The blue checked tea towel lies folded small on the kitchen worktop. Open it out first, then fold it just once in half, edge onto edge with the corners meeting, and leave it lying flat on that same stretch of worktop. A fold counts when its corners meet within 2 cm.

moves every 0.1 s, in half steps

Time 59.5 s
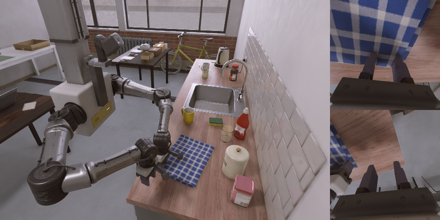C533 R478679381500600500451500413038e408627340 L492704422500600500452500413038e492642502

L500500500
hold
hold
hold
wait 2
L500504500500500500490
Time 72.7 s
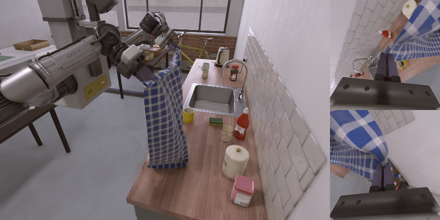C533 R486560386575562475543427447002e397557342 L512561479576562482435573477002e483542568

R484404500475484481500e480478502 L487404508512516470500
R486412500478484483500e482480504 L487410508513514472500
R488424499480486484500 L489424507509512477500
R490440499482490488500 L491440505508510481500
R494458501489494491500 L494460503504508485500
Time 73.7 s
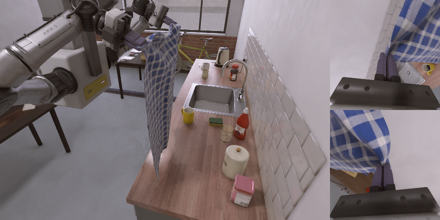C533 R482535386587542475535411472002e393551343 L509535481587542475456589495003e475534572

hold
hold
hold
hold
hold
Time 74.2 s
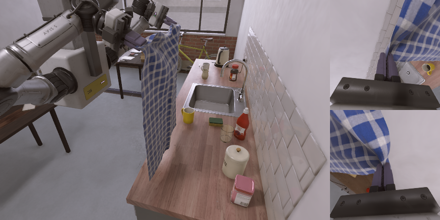C533 R482535386587542475535411472002e393551343 L509535481587542475456589495003e475534572

hold
hold
R506500499 L506500499
R535500490 L535500490e505504491
R568500480 L568500480e514508480
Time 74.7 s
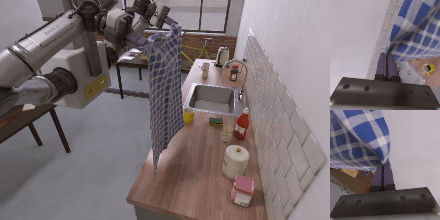C533 R485535385587542475535411472002e394551343 L512535480587542476455589495003e476534571

R584500478 L584500476
R586502477e544496515 L586500477
R586504475e544496517 L586504477
R578506478e542498517 L578506478
R545520488 L545520486
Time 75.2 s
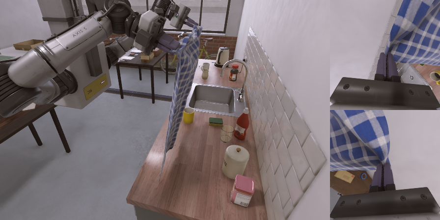C533 R508536379587542475535411472002e407551348 L534536474587542476455589495003e482538563

R512538497 L512538497
R492560501500500500500 L492560503500500502500
R486576504500500504500 L487578506500500504500
R481590506501500506500 L481590506503500506500e510526517
R473598507503500510500 L475598507503500508500e510526517
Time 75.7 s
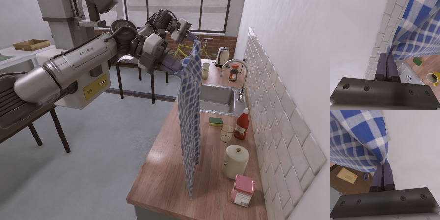C533 R507553379586544475537412472002e405558344 L533553474586544476453588495003e485545566

R463600511504498514500 L463600511504500514500e510530517
R451598512504500518500 L451598514506500519500e508528515
R436584518507500525500 L436584518509500527500e504516514
R422568522510500535500 L422568522510500533500e499506512
R414562523511500539500 L414562523511500537500e497502512
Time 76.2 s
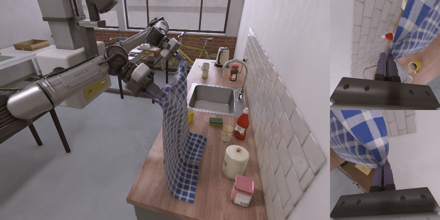C533 R491577383575562478554423466002e398565339 L518577478575562479436577500002e487550570

R412562525511500539500 L412562525511500539500e499506510
R412562525511500541500 L412562525511500541500e501508508
R414560525511500541500 L414560525511500541500e503510506
R412560525511500541500 L412560525513500541500e504512503
R410560525511500541500 L410560525511500541500e506516501
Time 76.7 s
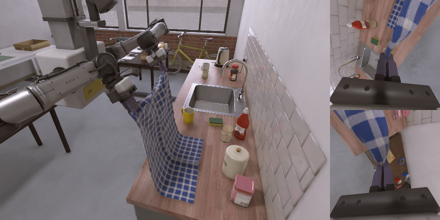C533 R467594390548586486577450460002e391568337 L494594485548587487413549507002e487553572

R410560525511500541500 L410560525511500539500e508518499
R412558525511500541500 L412560525511500541500e508518497
R420560522513500541500 L420560522511500543500e511526495
R436558518513500541500 L435558516511500541500
R486554504507500525500 L486554502507500525500
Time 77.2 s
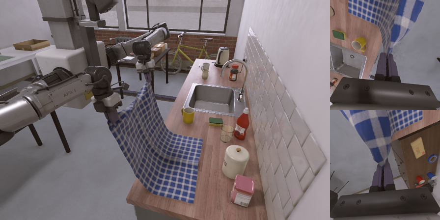C533 R445611396513599496589486456002e387572336 L472611491513599496401514510002e490559571

R541550489 L541550489503500508500
R578540480500500496500e539506505 L578540478498500496500
R592532475497498490500e543502509 L591532473497500490500
R593536472497498488500e543508509 L591538473497500488500
R588548475499500490500e543516509 L586548475497500490500
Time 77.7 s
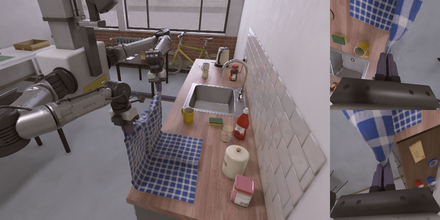C533 R464622391514599496589485457002e398575337 L491623486514599496402515510002e494569569

R574564481e544518511 L574564479
R563576484500500498500 L562578482
R553586485500500500500 L553586485500502500500
R547590486500500502500 L547588486500502502500e511546478
R541592487 L541592489500500502500e509544479
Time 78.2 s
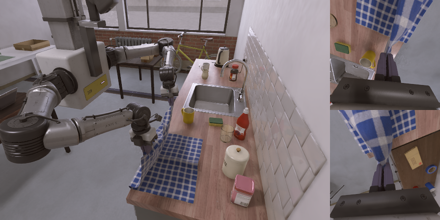C533 R480644387515599496589485457002e410582340 L507644482515599496402515510002e497581563

R533592490500500502500 L533592490500500502500
R516592496500502504500 L515592494500498504500
R500588500503504506500 L500588500501496506500
R483584506503504508500e515532508 L482584504501496508500
R471582508503506508500e507532505 L471582508503494508500
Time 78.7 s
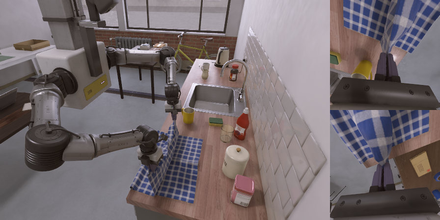C533 R483669386510599497588490455002e416593343 L509669481510599498401510508002e498596559

R465578510503506508500e502534504 L467580510503494508500
R463578511503506508500e505534505 L465578510501494510500
R465576510503506508500 L463576511501494510500
R469570510503504508500 L467568508501496508500
R477550507503504506500 L474552505501496506500
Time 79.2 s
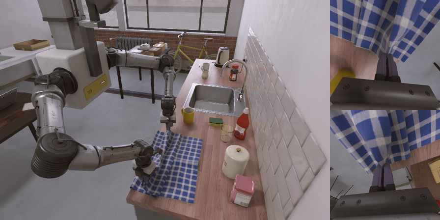C533 R473690389502600499586497450002e417602345 L500689483502600500400502503002e497608557

R484532504502502504517 L484534504500498504517e497514494
R492516501 L494516503
R498508500500500502538 L500506500500500500538
R500502500 L500502502
R500496500 L500496500
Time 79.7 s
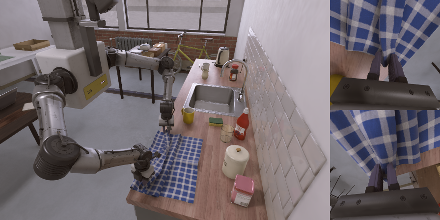C533 R471694389500600500586500449017e418605345 L498694484500600500400500502025e496610556

R502490500 L500490500
R502486500500502500500 L502486500500498500500
R502482500500504500500 L502482500500494500500
R504476500500508500500 L504476498500490500500
R508462501500516500500 L505462495500484500500
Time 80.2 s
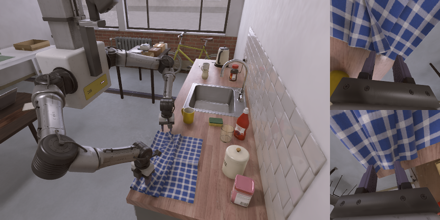C533 R472690389500600500584500446040e417603345 L498690484501600500400501498040e497608557

R510450501500522500500 L507450493500480500500
R508456501500520500500 L507456495500482500500
R504472500500512500500 L504472498500488502500
R502486502500506500500 L502488500500494502500
L502496500500498500500
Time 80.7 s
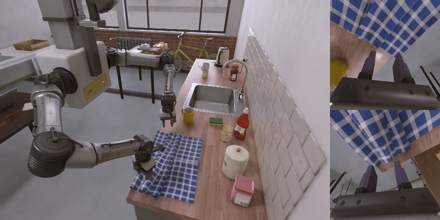C533 R473681389500600500576500435040e416599343 L500681483500600500401500484040e497604559

hold
hold
R506502499500504500500 L506502499500494500500
R514502496500512498500 L514502496500488498500
R528502495502522498500 L523502493498480498500
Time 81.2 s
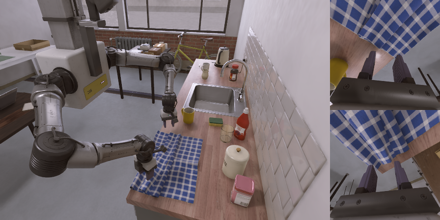C533 R476681389501600500571499430040e417600344 L502681482501600500402501478040e497605558

R537502493501530496500 L535502492496470499500
R548502494501536494500e524502513 L545502490496462497500e501502494
R551502492501540494500 L547502490498460496500e503500488
R553502489501542496500 L549502488496458497500e502504486
R553504491501542496500 L549502488496458497500
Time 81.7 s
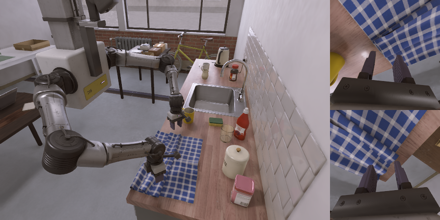C533 R489682387505600500541498409040e423601347 L514682479504600497417502444040e498606556

R553504491501542494500 L549504492495458495500
R553502491501542494500 L549504492495458495500
R551504492501542494500 L547504490496458497500
R551504492501540494500 L547504488498460496500
R549504492501540494500 L547504490498458496500
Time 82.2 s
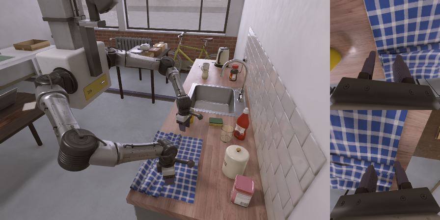C533 R503683384510599498503498400040e430604353 L528683477509600496445502416040e498609551

R547504490501542496500e527504523 L545506490496458497500
R545508490501542496500 L543508493495458495500
R547512490499538494500 L543512491495462495500
R561524486500526496500 L559522485498476496500e499512456
R576534483 L574534481500490500500
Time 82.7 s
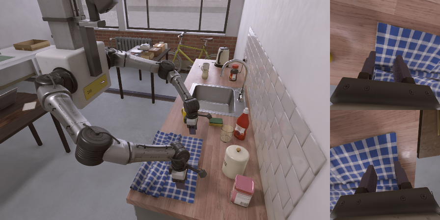C533 R518687381513599496471499404040e439608361 L542687474513599497474500403040e497612543

R578540482 L578540478500498500500
R566542482 L566544482
R545536486 L545536486
R525522493 L525522493
R514508496 L514508496
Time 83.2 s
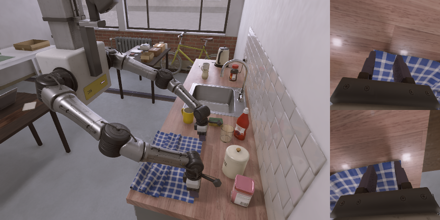C533 R532696377513599496471500404040e450618379 L555696470513599497475500403040e494620524

R504504500
hold
hold
R494506499502500504500 L492508499500500504500
R490514497503500508500 L486514500501500508500
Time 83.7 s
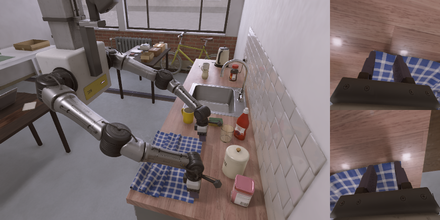C533 R531697377511599497471500404040e450619380 L554697470511599497474500403040e493621523

R482524498504500514500 L474524499504500514500
R478530499504500518500 L470530500506500517500
R482528498504500516500 L476530499504500516500
R490524497 L486524498
R496518499500500502500 L496520500502500502500
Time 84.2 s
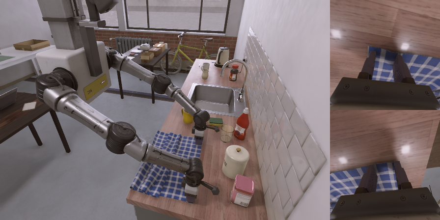C533 R527704377500600499472499404040e453624389 L549704470500600500474500403040e490625517

R498516500500500502486 L500516500502500502486
R500510502 L500510498
R502506504500500500490 L498506498500500500490
R499508504500500500490 L495508495500500500490
R499508508500500500490 L495508493500500500490
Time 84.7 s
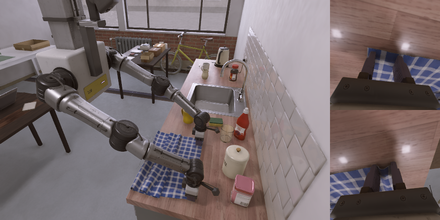C533 R528705377500600500472500404029e454626394 L549705469500600500474500403040e488626512

R497508512500500500490 L493508489
R498506514500500500490 L491506491
R497508510500500500490 L491508493500500500490
R497508510500500500492 L493508495500500500490
R497506510500500502492 L494508497500500500490
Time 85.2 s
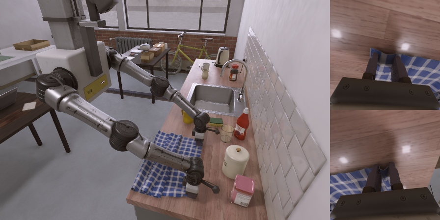C533 R528705380500600500472500404017e454626394 L549705466500600501474501403030e487626510

R494506503500500502490 L494506499500500502490
R496508502500500500494 L494508501
L494508499498500500490
R494508501500500500495 L494508501498500500490
R494504501500500500495 L494504503500500500493
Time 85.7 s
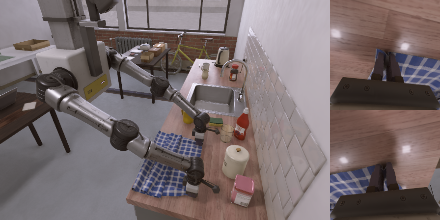C533 R528705380500600500471500404008e455626395 L549705466500600500474500403006e487626509

R494496503500500500495 L494496499500500500495
R495482505 L494482499
R499460504 L496460499
R500444504e492456449 L498446496e529462543
R499454504 L498454496
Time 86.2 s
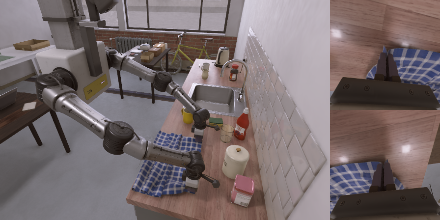C533 R528696381500600500471500404003e452620384 L547696466501600500474500403003e492621518

R496470502500500502500 L498470498
R496488502 L496486500
R500496502500500500500
hold
hold
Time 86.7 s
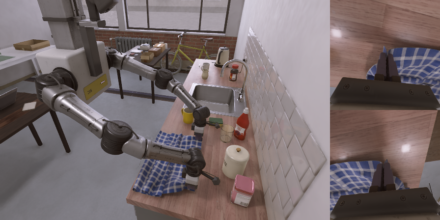C533 R527693382500600499471499404003e452617381 L547693465500600500474500403003e493619520

hold
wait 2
R498492500 L500492498
R498482500500500498500 L498482500500500498500
R496464499499500494500 L496466500500500496500
R492450501497500494500 L494450503499500494500
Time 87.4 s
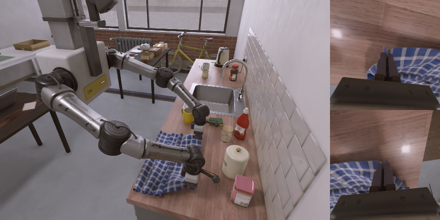C533 R527689382502600499471500404003e450614377 L546690466502600500474500403003e495616524

R486430500497500492500 L492430501497500490500
R484416502497500488500e468442439 L490416503497502488500
R482406502497500488500e469436445 L486406504497502488500
R482402502499498488500e464440450 L486402502497500488500
R482400502499498488500e464446456 L486400504497500488500
